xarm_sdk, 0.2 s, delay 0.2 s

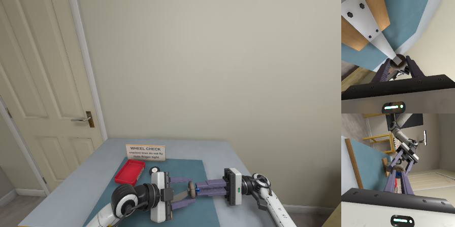R 455 -194 92, 12 99 -1, 29 -3 96, 18. L 460 -158 91, 26 -86 -44, 77 -9 63, 58. Base. Camera 161 -18 537, 92 -19 -35, -20 -98 0
right.set_servo_cartesian([455.1, -194.4, 92.2, 90.4, -17.0, 173.3])
right.set_gripper_position(117)
left.set_servo_cartesian([460.0, -157.9, 91.0, 125.1, 39.5, 41.1])
left.set_gripper_position(382)
base.move(0.0, 0.0, 0.0)

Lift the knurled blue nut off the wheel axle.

right.set_servo_cartesian([454.7, -196.8, 92.1, 90.4, -8.5, 173.6])
right.set_gripper_position(64)
left.set_servo_cartesian([460.4, -157.9, 91.0, 125.2, 39.4, 41.2])
left.set_gripper_position(312)
